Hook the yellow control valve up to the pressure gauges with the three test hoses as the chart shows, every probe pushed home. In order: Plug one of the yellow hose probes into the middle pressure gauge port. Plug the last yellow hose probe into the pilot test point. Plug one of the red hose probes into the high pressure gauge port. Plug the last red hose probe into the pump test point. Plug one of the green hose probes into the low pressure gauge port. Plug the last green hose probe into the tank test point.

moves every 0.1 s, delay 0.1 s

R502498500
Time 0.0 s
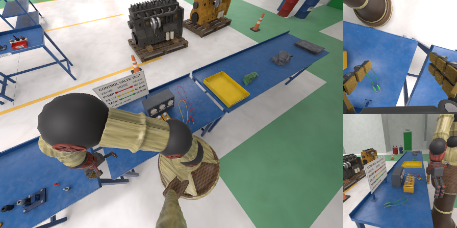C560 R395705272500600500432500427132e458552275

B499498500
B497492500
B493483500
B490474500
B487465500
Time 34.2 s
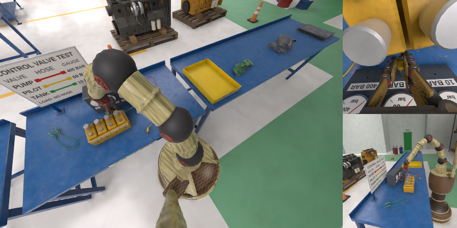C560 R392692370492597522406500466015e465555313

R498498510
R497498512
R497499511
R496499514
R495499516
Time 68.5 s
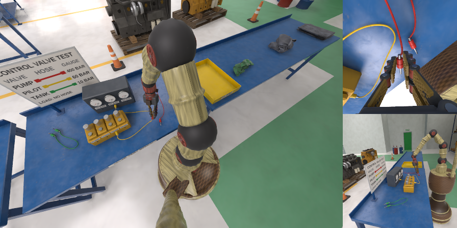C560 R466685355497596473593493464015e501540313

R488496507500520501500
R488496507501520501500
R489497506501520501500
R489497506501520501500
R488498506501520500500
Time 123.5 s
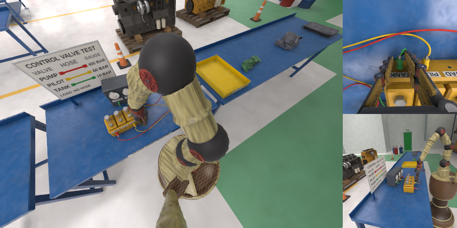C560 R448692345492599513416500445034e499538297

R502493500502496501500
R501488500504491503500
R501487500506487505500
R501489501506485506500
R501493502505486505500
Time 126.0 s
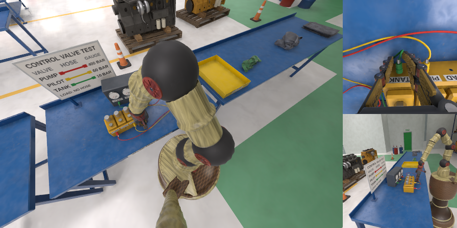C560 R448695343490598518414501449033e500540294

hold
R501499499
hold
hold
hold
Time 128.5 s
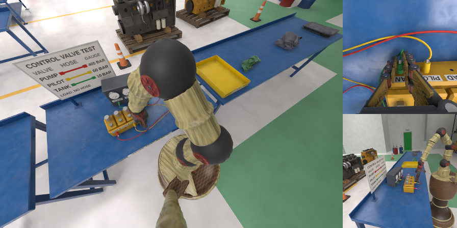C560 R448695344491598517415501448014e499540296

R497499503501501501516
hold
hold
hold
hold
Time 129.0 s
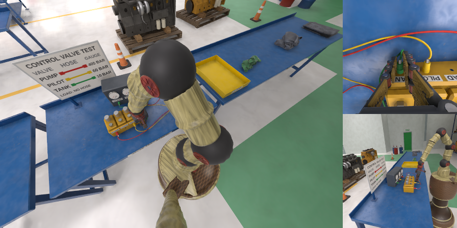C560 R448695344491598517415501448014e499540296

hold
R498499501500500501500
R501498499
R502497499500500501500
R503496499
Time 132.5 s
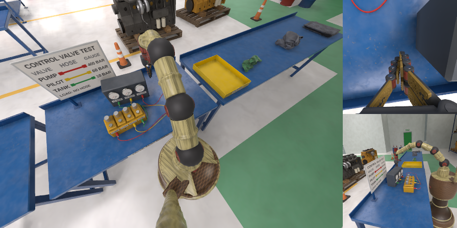C561 R453676451501600497407500464000e489575360

R488500508
R494499504501500500500
R498498501
hold
hold
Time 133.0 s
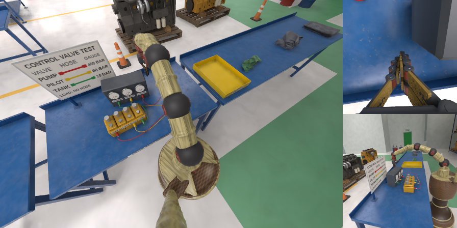C561 R448677455501600498406500465000e486579362

hold
hold
R500498498
R499498497
hold
R499498498
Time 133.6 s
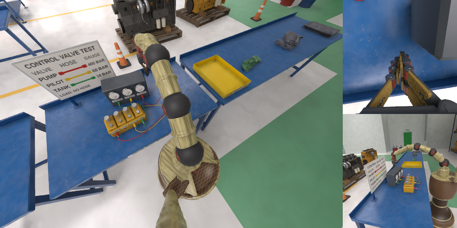C561 R448677455501600498406500465000e486579362

hold
hold
R497500498
R492501497499500500500
R483504496498500499500
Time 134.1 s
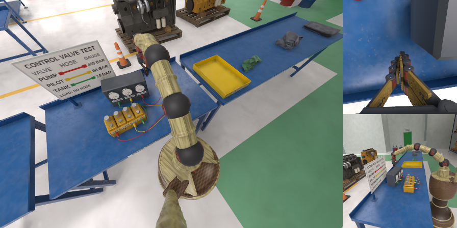C561 R447677455501600498406500465000e486579362

R476508495497500499500
R471511492497500499500
R470511489497500499500
R471511485496500498500
R472510483496500499500
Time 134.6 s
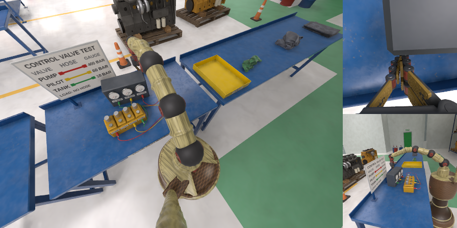C561 R433683451504600492406500465000e477590365

R475509483498500499500
R479506484499500500500
R486504487499500500500
R492501491
R498500494
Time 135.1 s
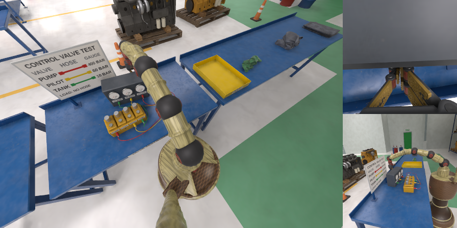C561 R423687446505599489406500465000e472593364

R501499494
R503498493
R504497491
R505497491500502500500
R506498490500503500500
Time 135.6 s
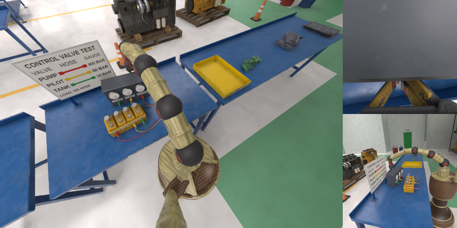C561 R424687443504599489406500465000e472590362

R508498487499504499500
R510499485498504499500
R511499483498504499500
R512499481497503499500
R511500481497503498500
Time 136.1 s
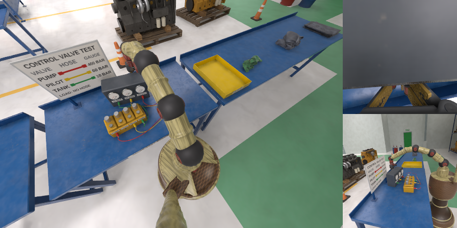C561 R427687439501600492404499472000e476582356

R511500481496503498500
R510501481496503498500
R510501481496503498500
R508501482496502498500
R506502485496501498500
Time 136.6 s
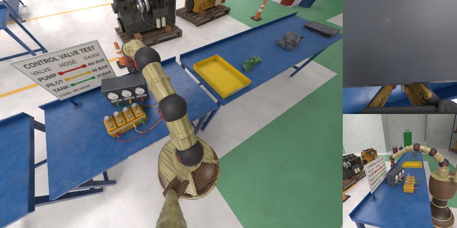C561 R429686436501600492403499478000e478578354

R504502487
hold
hold
hold
R501502493
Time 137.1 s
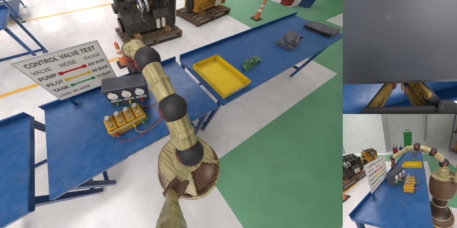C561 R430686436502600491402500478000e477578355

R500500498
R500496506
R502490514
R508480521500500500500
R516473523
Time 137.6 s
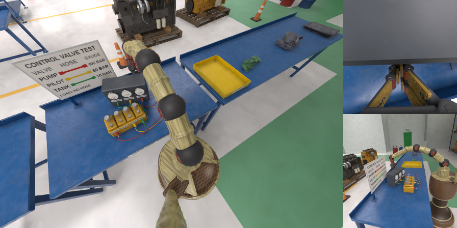C561 R430684441503599489402500478000e477582360

R525464520502499501500
R532459514
R535455509503498501500
R536456504503498500540
R537458499503498500540
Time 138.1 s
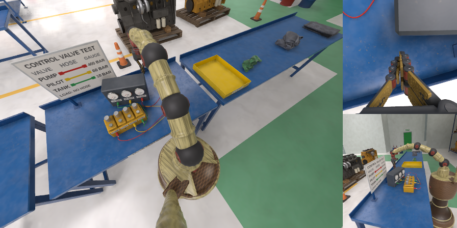C561 R446663449501600493403500476000e486574359

R537458493502499500540
R536459484502499500540
R533461476503498500540
R530465467503498500540
R526469463502498500540
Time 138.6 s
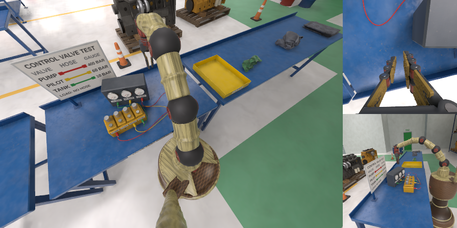C561 R464644441500600498404500473027e498554344

R520475463501499500540
R514481468501499500540
R508489477500500500536
R505493485
R502496492
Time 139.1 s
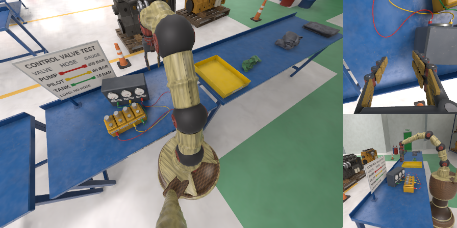C560 R470636428500600501404500472072e503544330

hold
R500498498
hold
hold
hold
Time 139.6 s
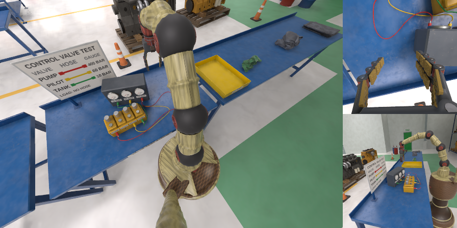C560 R470636427500600500404500472081e503544330

hold
hold
hold
hold
hold
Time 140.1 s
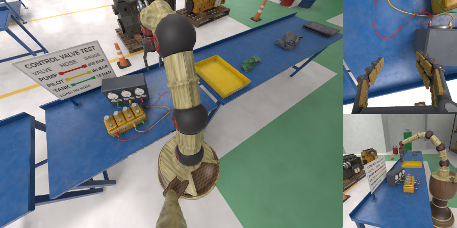C560 R470636427500600500404500472081e503544330

done
